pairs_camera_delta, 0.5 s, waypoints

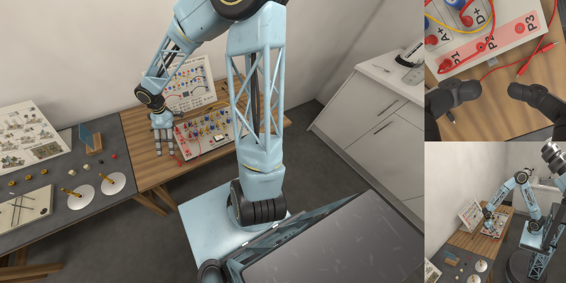R -215 -37 828, 8 56 82, -2 83 -56, 31, tips 0 -29 158, 30 125 157, 0 26 160, -30 125 157. Base. Camera 790, 0 -56 -83

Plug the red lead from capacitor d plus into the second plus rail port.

position x=-31 y=+69 z=-6 rotation rx=-3.6 ry=-8.1 rz=+2.6 grip=+1 thumb thumb_x=+0 thumb_y=+0 thumb_z=+1 index index_x=+0 index_y=-1 index_z=+0 middle middle_x=+0 middle_y=+1 middle_z=+0 ring ring_x=+0 ring_y=+0 ring_z=+0 | base forward=+0 left=+0 turn_left=+0.0
